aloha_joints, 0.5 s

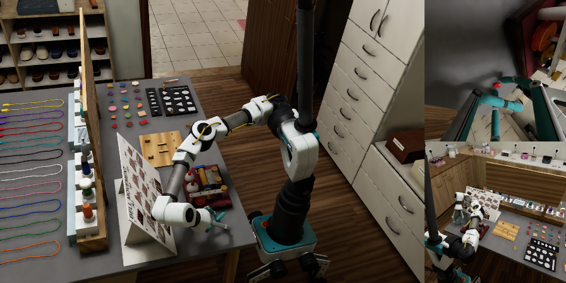R joints 107 -15 -108 47 -51 111 38, 438 176 11, -59 -27 -76, -69 -32 65, 51, tips 0 54 155, 19 11 199, -17 10 200. Torso joints 176. Base. Camera 758 982 1228, -23 -71 -67, -96 26 6
[1.864, -0.266, -1.880, 0.822, -0.891, 1.939, 0.662, 0.29, 0.000, 0.054, 0.155, 0.019, 0.011, 0.199, -0.017, 0.010, 0.200, 0.176, 0.000, 0.000, 0.000]

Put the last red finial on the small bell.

[1.858, -0.266, -1.883, 0.821, -0.894, 1.934, 0.660, 0.22, 0.000, 0.053, 0.155, 0.011, 0.007, 0.198, -0.008, 0.005, 0.198, 0.176, 0.000, 0.000, 0.000]
